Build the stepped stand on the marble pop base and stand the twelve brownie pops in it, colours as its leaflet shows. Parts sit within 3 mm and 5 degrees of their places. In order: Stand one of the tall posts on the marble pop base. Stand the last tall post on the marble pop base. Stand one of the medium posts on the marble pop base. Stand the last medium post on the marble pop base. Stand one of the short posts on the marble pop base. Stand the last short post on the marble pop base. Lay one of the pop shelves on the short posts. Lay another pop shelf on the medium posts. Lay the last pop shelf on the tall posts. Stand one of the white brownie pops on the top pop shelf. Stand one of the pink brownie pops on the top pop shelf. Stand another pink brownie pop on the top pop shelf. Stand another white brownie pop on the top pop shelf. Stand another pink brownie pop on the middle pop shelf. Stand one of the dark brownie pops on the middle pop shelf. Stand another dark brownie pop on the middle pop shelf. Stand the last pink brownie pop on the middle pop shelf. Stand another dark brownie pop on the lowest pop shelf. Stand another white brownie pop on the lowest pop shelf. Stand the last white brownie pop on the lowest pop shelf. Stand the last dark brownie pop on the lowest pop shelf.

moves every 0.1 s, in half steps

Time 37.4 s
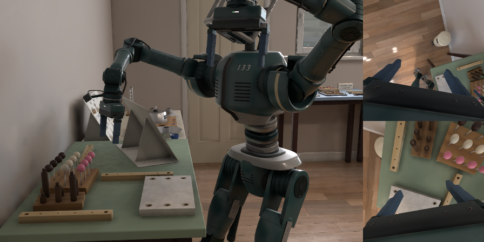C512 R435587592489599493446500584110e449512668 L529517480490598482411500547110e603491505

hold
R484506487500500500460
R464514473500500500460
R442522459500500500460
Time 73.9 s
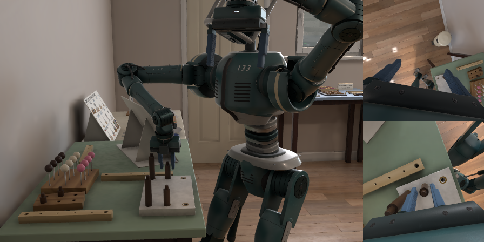C512 R484621622504596528599499488034e444536664 L529517480490598482411500547110e603491505

R486410487500490500500e504442513
R476404477502484500500
R461416466504474499500
R449432456506466499500
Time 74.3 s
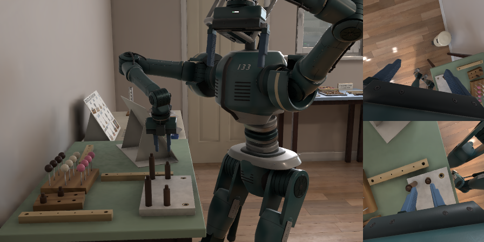C512 R480604619502596528600499496034e445525665 L529517480490598482412500547110e603491505

R442458453506464501500
R442478451506462501500
R442494451506460501500
R442502451506462503500
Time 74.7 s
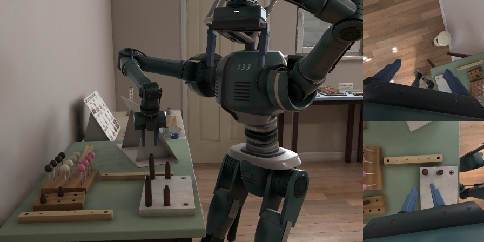C512 R469597609494595532597499523034e445522657 L529517480490598482411500547110e603491505

R442510453504462503500
R440514452504462503500e503500460
R439516454504462503500
R440514452503462505500
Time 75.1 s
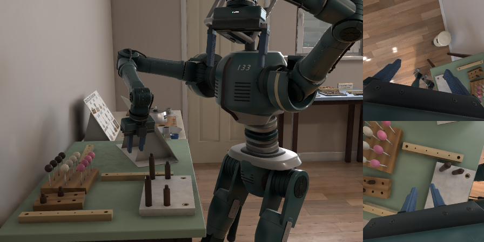C512 R456599599483593532587499549034e446522649 L529517480490598482411500547110e603491505

R439516458503462505500
R438516460503462505500
R436516462503462505500
R436516462503462505500
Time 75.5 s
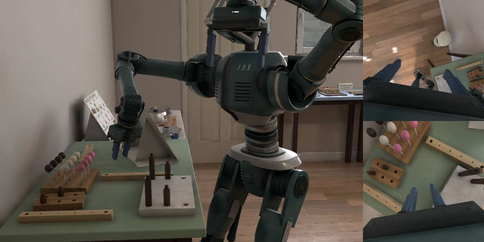C512 R443602590473592528571499570034e446524643 L529517480490598482411500547110e603491505

R433516465503462505500
R433514467501462504500
R430514469501462504500
R430514471501462506500
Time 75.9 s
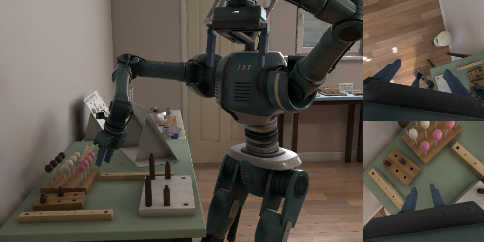C512 R428605581463590520546499589034e446527640 L529517480490598482411500547110e603491505

R430516473501460506500
R429516475501460506500
R429516477501462506500
R429514479501462506500
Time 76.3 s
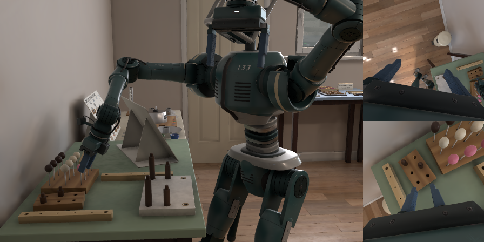C512 R413608576455589510520500598034e446530639 L529517480490598482411500547110e603491505

R426514480499462504500
R426514480499462504500
R426516480499462506500
R428518481499462506500
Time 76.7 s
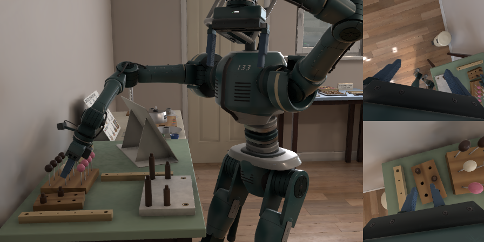C512 R397612571451587497492500600034e446535639 L529517480490598482411500547110e603491505

R428520481499462506500
R432520481497464506500
R442524483497468504500
R455526488498476502500
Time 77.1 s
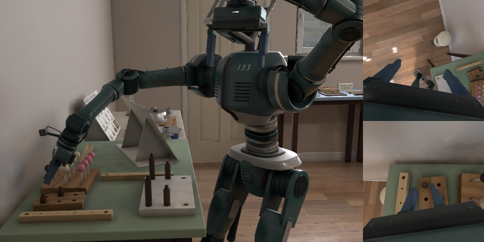C512 R383616567451585483467500594034e446542637 L529517480490598482411500547110e603491505

R477518492500486502500
R492506497
hold
R500500500
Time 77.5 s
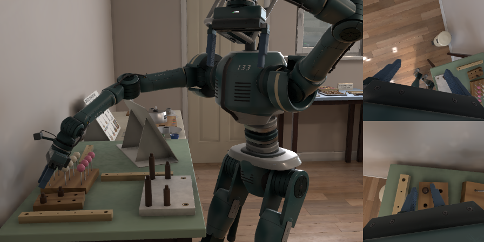C512 R380618566451585480461500592034e447545635 L529517480490598482411500547110e603491505

hold
R500504500
R496516499
R494530499
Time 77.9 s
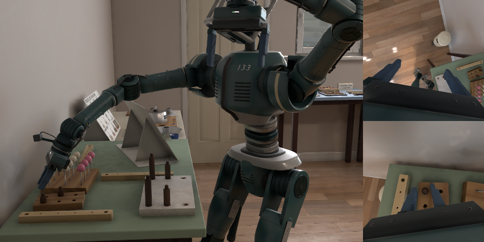C512 R380619566451585480461500592034e448546635 L529517480490598482411500547110e603491505

R494542497
R498544500
R500544500
R500536502
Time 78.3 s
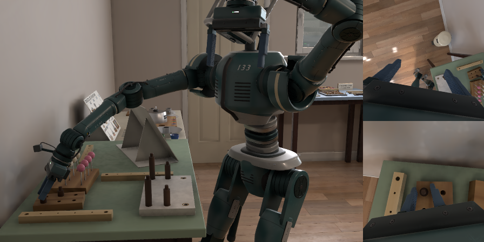C512 R379629565451585480461500592034e450553631 L529517480490598482411500547110e603491505

R500522500
hold
R500500500
R500500502500500500480
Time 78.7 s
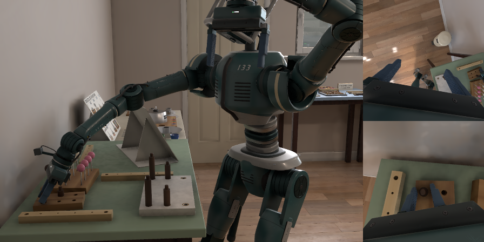C512 R379631565451585479461500592034e451555630 L529517480490598482411500547110e603491505

hold
hold
hold
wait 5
R500498500
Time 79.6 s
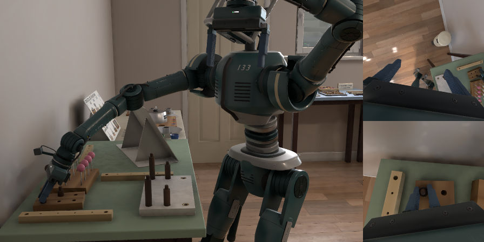C512 R379631565451585479461500592021e451555630 L529517480490598482411500547110e603491505

R500496500
R500490500
R500482500
R500474500
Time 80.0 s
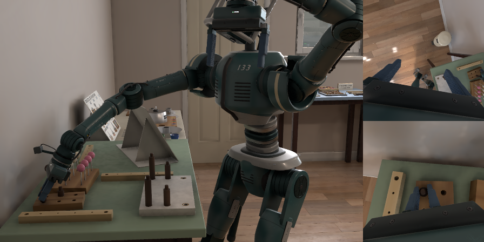C512 R379629566451585479461500592021e450553631 L529517480490598482411500547110e603491505

R504468499
R528464501
R556460506e478436545
R583464511
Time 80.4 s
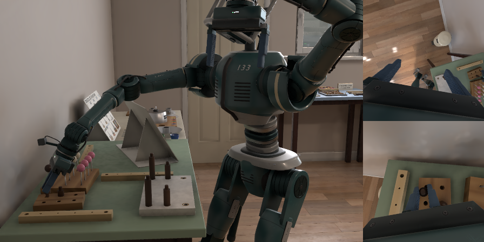C512 R385622566451585479461500592021e447544637 L528517480490598482411500547110e603491505

R599470516
R607476518
R609478516498500500500
R607482516
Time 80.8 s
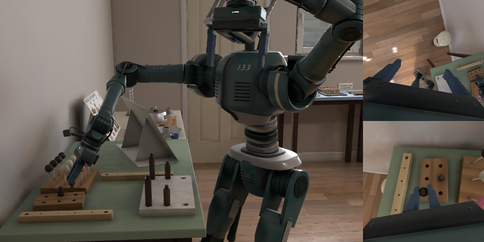C512 R404617570451585480461500592021e444534647 L529517480490598482411500547110e603491505

R610482512
R610480508
R613480504
R612480500
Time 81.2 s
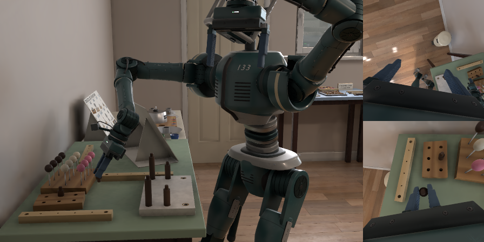C512 R429612573451585479461500592021e444530650 L529517480490598482411500547110e603491505

R613480494
R614480488e509486453
R613482484
R610482479
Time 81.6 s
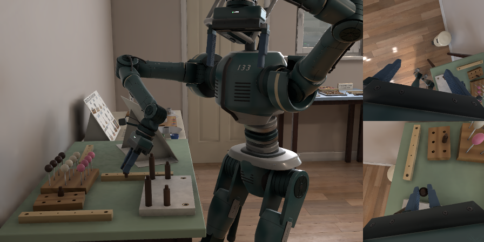C512 R450609572451585479462500592021e446528641 L529517480490598482411500547110e603491505

R610482475500500498500
R609482471
R607484469
R603492468
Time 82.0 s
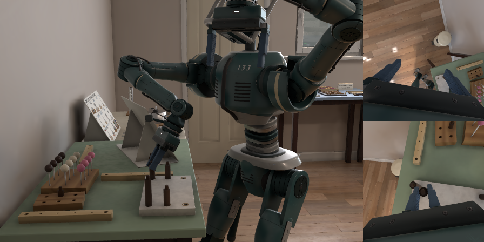C512 R475604567451585480462500592021e451528625 L529517480490598482411500547110e603491505

R604504466
R595522469
R588542473
R567562480
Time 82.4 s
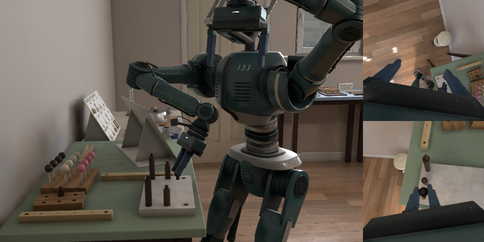C512 R495609560451585480462499592021e462533607 L529517480490598482411500547110e603491505

R547578486
R524572492
R511560498
R504534499
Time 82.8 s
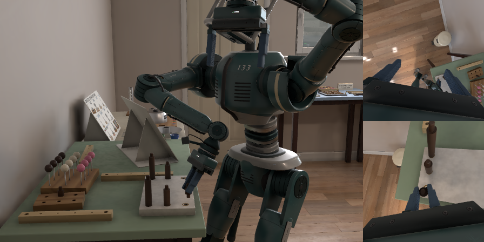C512 R501623558451585480462500592021e468544601 L529517480490598482411500547110e603491505

hold
hold
hold
R486506499
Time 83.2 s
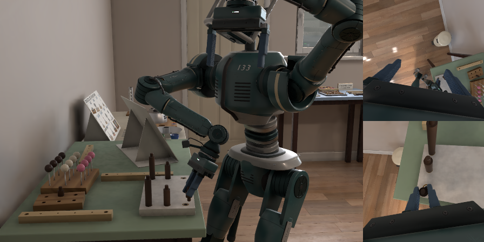C512 R502625558451585479461500592021e469545601 L529517480490598482411500547110e603491505

R478514500502500500500
R482518501
R494518499
R498516498
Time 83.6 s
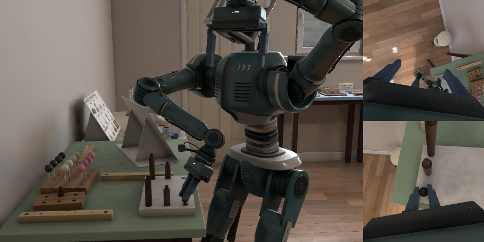C512 R498628558451585480462499592021e468546602 L529517480490598482411500547110e603491505

R498518498
R498524500
R496528499
R496528499
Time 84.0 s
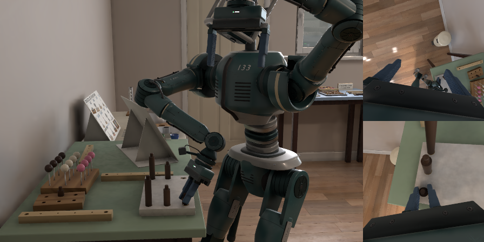C512 R499631558451585480461499592021e468547601 L529517480490598482411500547110e603491505

hold
hold
hold
R496502497500500500514
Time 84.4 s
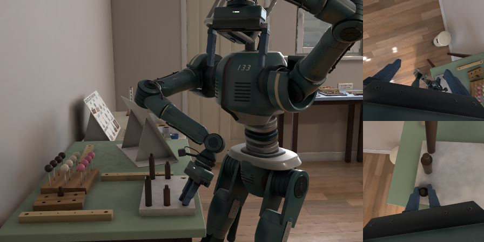C512 R498632558451585480461499592021e468548602 L529517480490598482411500547110e603491505

hold
hold
R500498500
hold
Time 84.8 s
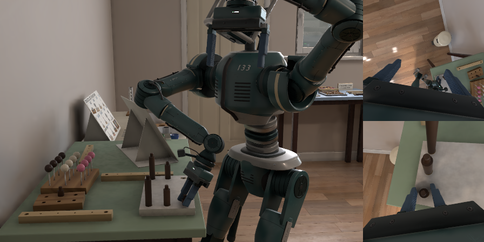C512 R498632558451585480461499592035e468548602 L529517480490598482411500547110e603491505

hold
R500498500
R500492500
R500480500
R496456501
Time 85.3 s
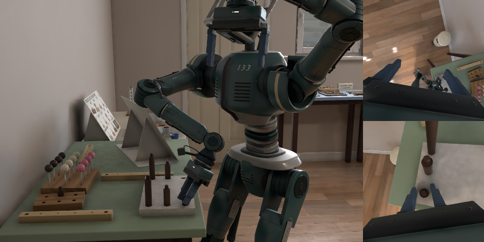C512 R498630558451585480461499592035e468547602 L529517480490598482411500547110e603491505

R489432506500502500500
R469420515500506498500
R449422525500508498500
R426438535500510498500
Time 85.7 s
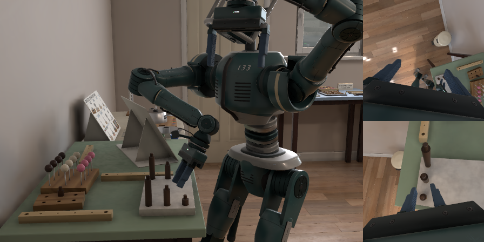C512 R494617560451585481464499593035e461536608 L529517480490598482411500547110e603491505

R414460545503512496500
R405482550503514496500
R402494549500514498500
R398504548500514498500
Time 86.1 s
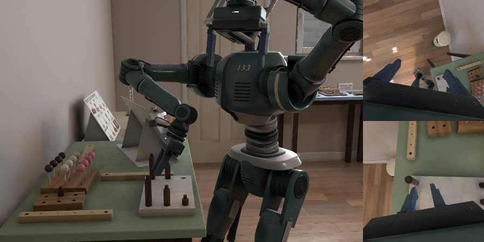C512 R476609569452587486472499596035e451530625 L529517480490598482412500547110e603491505

R396506546503516496500
R395508542503516496500
R396508536501516496500
R393508529500514498500
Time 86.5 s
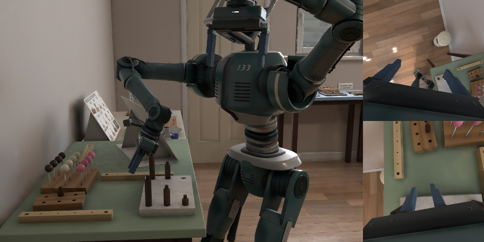C512 R452611579453588493484500599035e445529642 L529517480490598482411500547110e603491505

R392508525500514498500
R391508519501516496500
R392510513501516496500
R393508505499514496500
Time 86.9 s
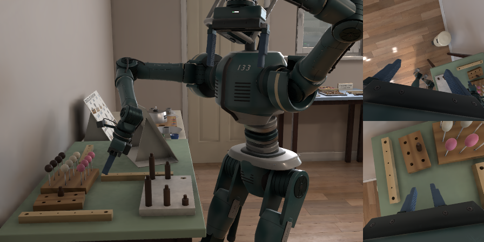C512 R432612582455589498494499600035e444531651 L529517480490598482411500547110e603491505

R392508501499514496500
R392508499500514498500
R397510497500514498500
R399512496498514498500
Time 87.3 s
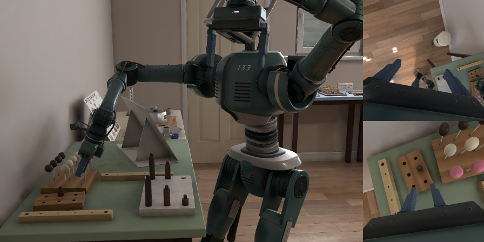C512 R407614582458591503505500600035e444534648 L529517480490598482411500547110e603491505

R405514497498512498500
R423520498500510498500
R450522497500506498500
R476514496
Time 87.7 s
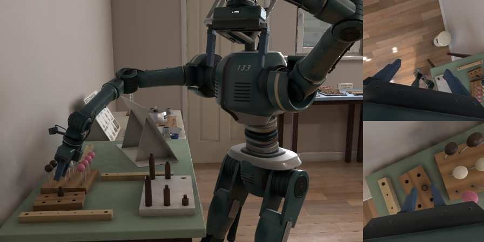C512 R390618581460592505512500599035e446541641 L529517480490598482411500547110e603491505

hold
R500500500
hold
R500504500
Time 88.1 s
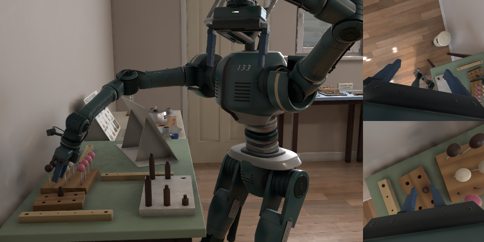C512 R389618581460591505512500599035e446541640 L529517480490598482411500547110e603491505

R502516500500502500500
R504530503
R504542503
R502548502
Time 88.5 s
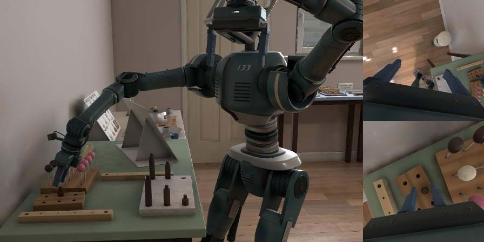C512 R390624581460591505513500599035e446544639 L529517480490598482411500547110e603491505

R500544500
R500538500
R500522500
hold
